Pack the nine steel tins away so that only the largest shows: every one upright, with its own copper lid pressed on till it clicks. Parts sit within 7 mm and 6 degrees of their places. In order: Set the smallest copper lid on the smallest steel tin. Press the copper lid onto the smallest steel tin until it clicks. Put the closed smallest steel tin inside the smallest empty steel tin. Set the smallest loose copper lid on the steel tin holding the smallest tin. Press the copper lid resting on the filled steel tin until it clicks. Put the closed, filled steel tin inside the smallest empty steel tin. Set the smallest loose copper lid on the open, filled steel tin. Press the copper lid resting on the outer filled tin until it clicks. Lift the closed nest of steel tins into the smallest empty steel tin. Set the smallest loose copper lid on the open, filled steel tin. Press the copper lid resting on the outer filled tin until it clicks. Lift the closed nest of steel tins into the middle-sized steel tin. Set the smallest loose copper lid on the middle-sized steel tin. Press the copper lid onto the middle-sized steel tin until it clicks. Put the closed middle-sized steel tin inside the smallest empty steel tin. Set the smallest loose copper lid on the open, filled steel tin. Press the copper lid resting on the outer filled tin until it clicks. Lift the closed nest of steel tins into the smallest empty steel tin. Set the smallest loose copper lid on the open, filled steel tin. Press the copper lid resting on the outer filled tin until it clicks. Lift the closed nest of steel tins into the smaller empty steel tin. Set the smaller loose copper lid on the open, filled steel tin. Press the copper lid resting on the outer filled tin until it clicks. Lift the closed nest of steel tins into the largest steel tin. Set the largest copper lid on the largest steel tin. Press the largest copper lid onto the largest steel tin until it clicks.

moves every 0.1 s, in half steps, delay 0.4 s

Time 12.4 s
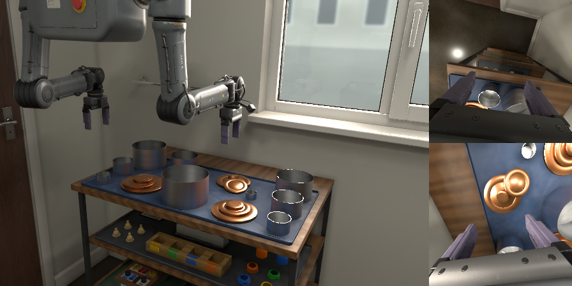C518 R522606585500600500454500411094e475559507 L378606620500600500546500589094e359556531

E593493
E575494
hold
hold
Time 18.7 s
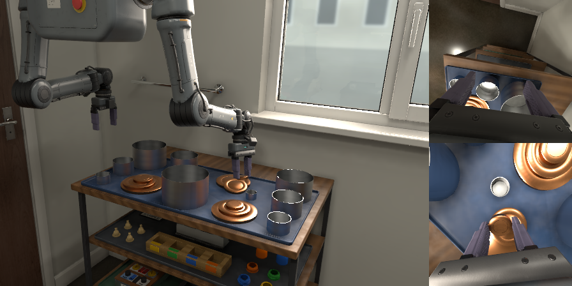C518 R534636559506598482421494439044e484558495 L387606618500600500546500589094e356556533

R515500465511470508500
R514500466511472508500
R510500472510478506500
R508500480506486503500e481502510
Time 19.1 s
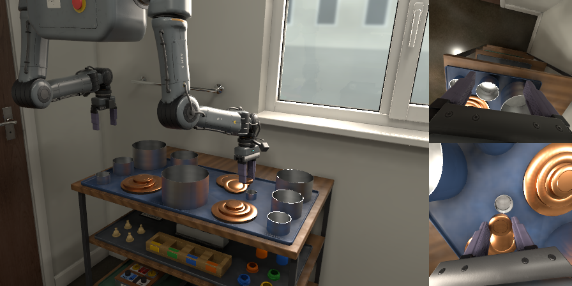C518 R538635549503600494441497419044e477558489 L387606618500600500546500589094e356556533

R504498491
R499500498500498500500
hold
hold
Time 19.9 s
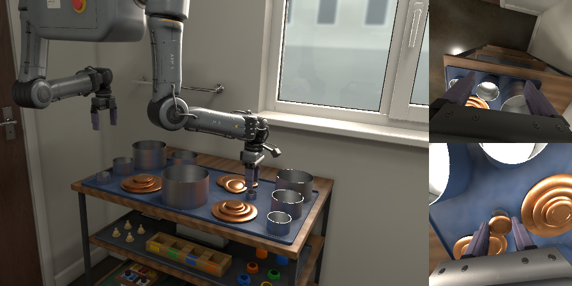C518 R541635544500600500454500411044e471559491 L387606618500600500546500589094e356556533

R504512498510500519500
R502516499508500520500
R500512500507500517500
R498508501506500511500
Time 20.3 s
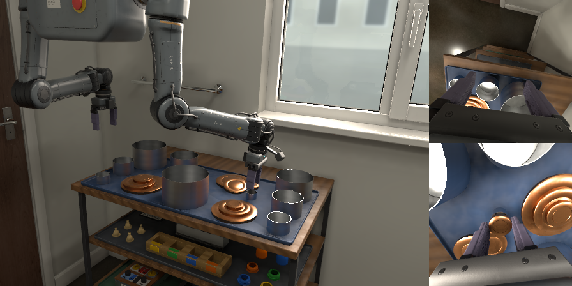C518 R542637543489599506455500411044e472559501 L387606618500600500546500589094e356556533

R498508501
R500510500501500502500
R500506500
R498502501
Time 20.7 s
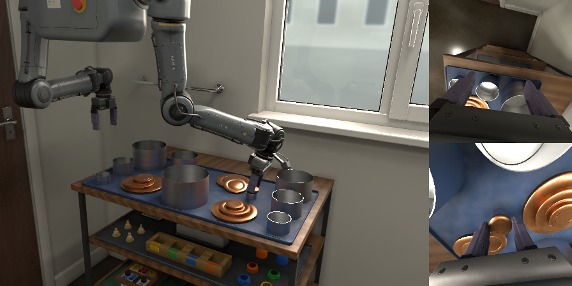C518 R542639543477597511455499411044e476558509 L387606618500600500546500589094e356556533

R495500503
R495500503
R495500503499500498500
R496500502497500495500
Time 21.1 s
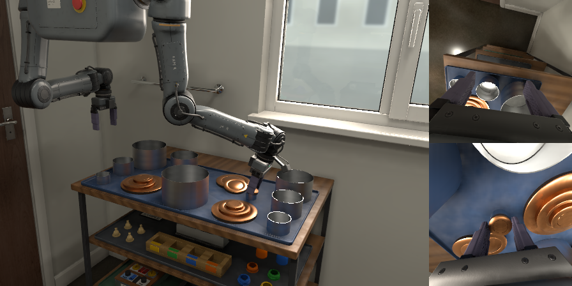C518 R541641544476596512455499411044e477558509 L387606618500600500546500589094e356556533

R496502502494500489500
R498504501492500484500
R498504501490500481500
R498504501492500480500
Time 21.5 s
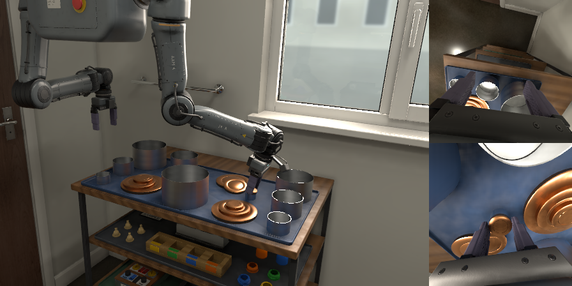C518 R540641544478597511455499411044e475559508 L387606618500600500546500589094e356556533

R498504501493500483500
R498504501493500486500
R498506501494500489500
R498506501497500495500
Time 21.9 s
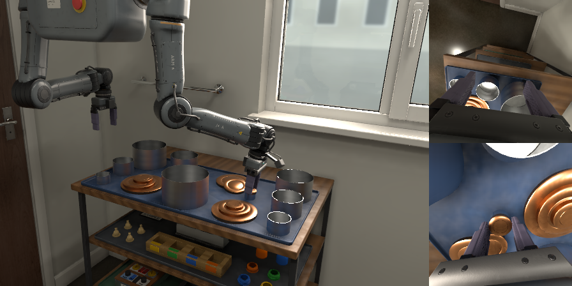C518 R540642544491600504455499411044e473559497 L387606618500600500546500589094e356556533

R498502501
hold
hold
hold
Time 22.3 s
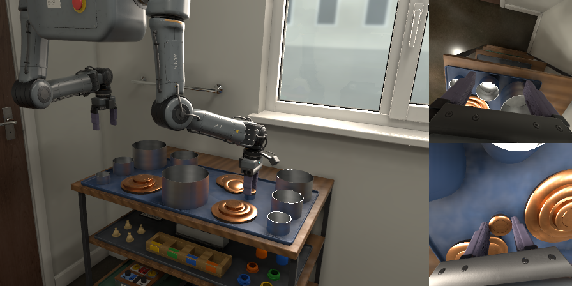C518 R539643545499600499454499411044e474559491 L387606618500600500546500589094e356556533

R500500500500500500510
R500500500500500500507
hold
hold
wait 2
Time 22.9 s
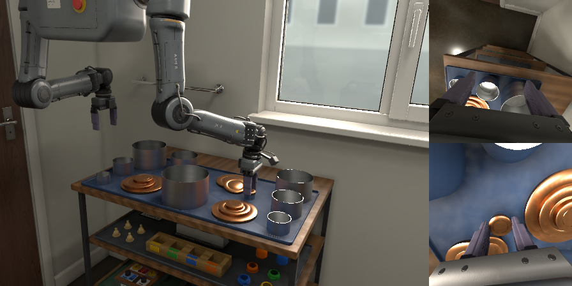C518 R539643545499600499454499411044e474559491 L387606618500600500546500589094e356556533

R500494500
R500484500502500499500
R500482500502500499476
hold
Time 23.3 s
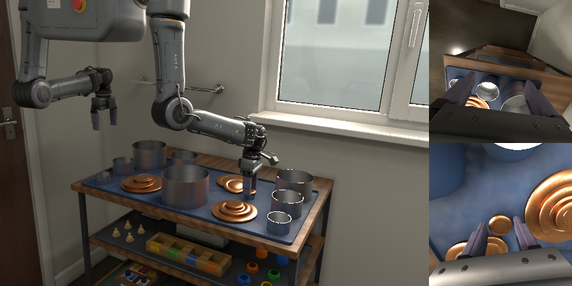C518 R539643545499600499454499411051e474559491 L387606618500600500546500589094e356556533

hold
hold
hold
hold
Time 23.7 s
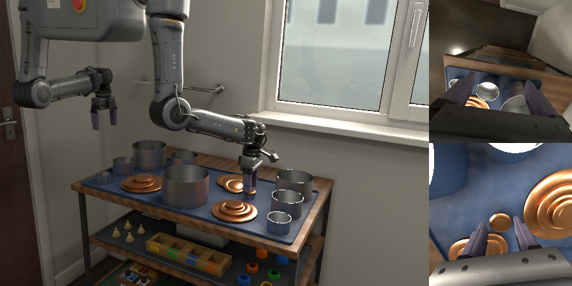C518 R539640545500600500454500411051e473559490 L387606618500600500546500589094e356556533

R500506500
R500514500
R500518500
R500518500
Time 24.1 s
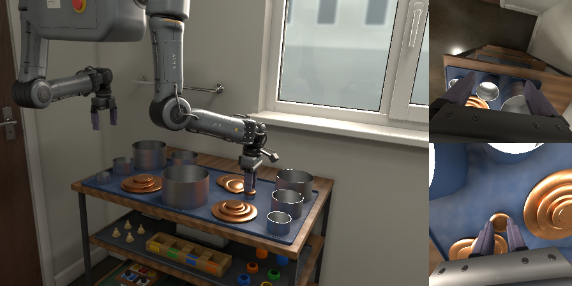C518 R539640545500600500454500411027e473559490 L387606618500600500546500589094e356556533

R497522499
R497526499
hold
R497526499
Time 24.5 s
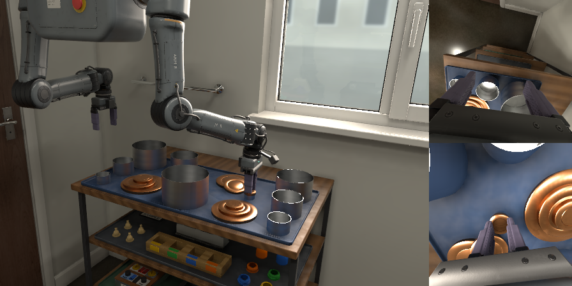C518 R540642545500600500455500411027e474559490 L387606618500600500546500589094e356556533

R497520499
R497508499
R497500499
R497490499
R497488499500500500526
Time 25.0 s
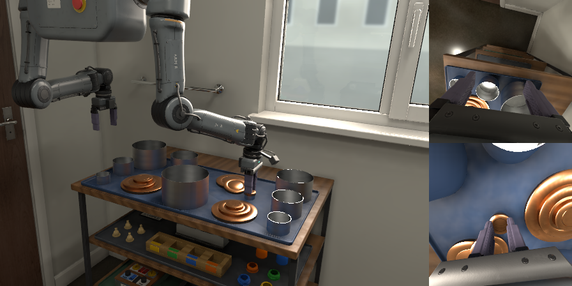C518 R540642545500600500454500411027e474559491 L387606618500600500546500589094e356556533

R500492500
R502498499
hold
hold
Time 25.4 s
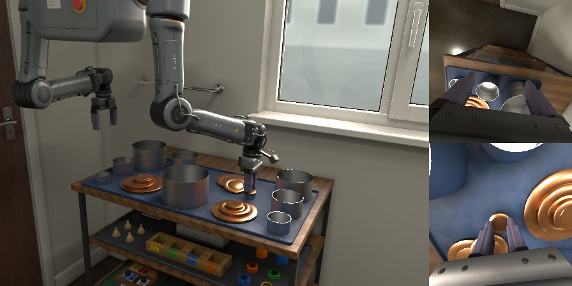C518 R539641545500600500454500411027e473559490 L387606618500600500546500589094e356556533

hold
hold
hold
hold
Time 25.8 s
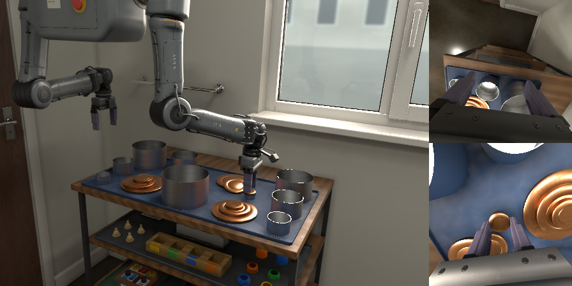C518 R539640545500600500454500411053e473559490 L387606618500600500546500589094e356556533

hold
R500508500
R502516499499500498486
R502512499
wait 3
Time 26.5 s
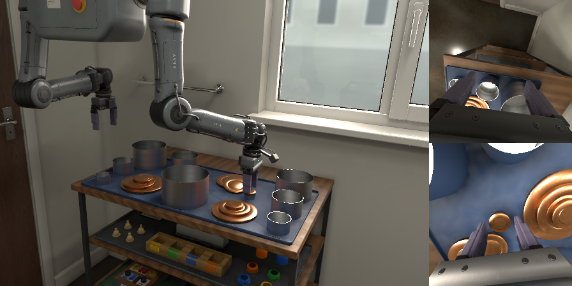C518 R540642545500600500454500411053e474559490 L387606618500600500546500589094e356556533

hold
R500498500
R500482500
R498460501
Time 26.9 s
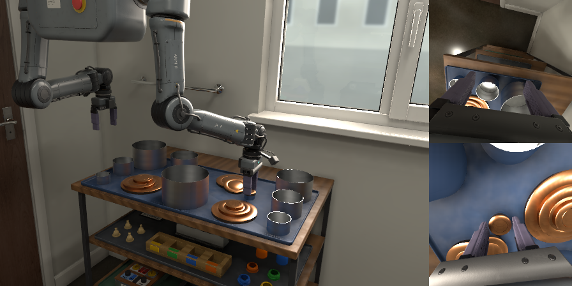C518 R540642544501600500454500411044e474559490 L387606618500600500546500589094e356556533

R496434502
R493412504
R477406512
R457414520
